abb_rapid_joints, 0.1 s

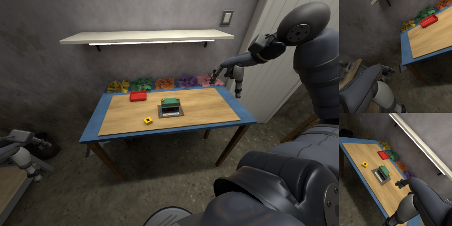R joints -46 80 94 126 96 -99 27, 340 -417 333, 0 0 -100, 100 0 0, 96, tips 15 -12 123, 23 106 124, 6 106 125, -10 40 66, -22 39 60. L joints 79 63 -64 133 63 -91 65, 461 221 207, 0 0 -100, -100 0 0, 96, tips 15 12 123, 23 -106 124, 6 -106 125, -10 -40 67, -22 -39 60. Torso joints 641. Base. Head -31 43. Camera 121 -43 557, 63 -37 -69, -51 -86 0
T_ROB_R: MoveAbsJ [-46.3,80.3,94.2,126.5,95.6,-99.4,27.2], vmax, fine, tool0;
T_ROB_R: g_MoveTo 96.0;
T_ROB_R: Set_thumb [15.0,-12.3,123.0];
T_ROB_R: Set_index [23.2,105.5,124.3];
T_ROB_R: Set_middle [6.1,106.3,125.3];
T_ROB_R: Set_ring [-9.8,40.3,66.3];
T_ROB_R: Set_little [-21.7,39.1,60.1];
T_ROB_L: MoveAbsJ [78.9,62.7,-63.7,132.9,63.0,-90.8,65.0], vmax, fine, tool0;
T_ROB_L: g_MoveTo 96.0;
T_ROB_L: Set_thumb [15.1,12.3,123.0];
T_ROB_L: Set_index [23.3,-105.6,124.3];
T_ROB_L: Set_middle [5.9,-106.2,125.3];
T_ROB_L: Set_ring [-9.7,-40.1,66.6];
T_ROB_L: Set_little [-21.7,-39.1,60.0];
Set_torso [640.8];
Set_base [0.0,0.0,0.0];
Set_head [-30.9,43.2];

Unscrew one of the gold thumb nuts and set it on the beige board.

T_ROB_R: MoveAbsJ [-46.6,80.5,93.8,126.1,95.3,-99.0,27.1], vmax, fine, tool0;
T_ROB_R: Set_thumb [14.9,-12.0,123.1];
T_ROB_R: Set_index [22.6,105.6,124.3];
T_ROB_R: Set_middle [5.4,106.3,125.3];
T_ROB_R: Set_ring [-9.8,40.5,66.5];
T_ROB_R: Set_little [-21.4,39.4,60.4];
T_ROB_L: MoveAbsJ [78.9,62.3,-63.9,132.4,62.9,-90.8,64.7], vmax, fine, tool0;
T_ROB_L: Set_thumb [15.0,12.0,123.1];
T_ROB_L: Set_index [22.6,-105.7,124.2];
T_ROB_L: Set_middle [5.5,-106.2,125.3];
T_ROB_L: Set_ring [-9.8,-40.7,66.4];
T_ROB_L: Set_little [-21.4,-39.4,60.4];
Set_base [5.9,0.0,-0.8];
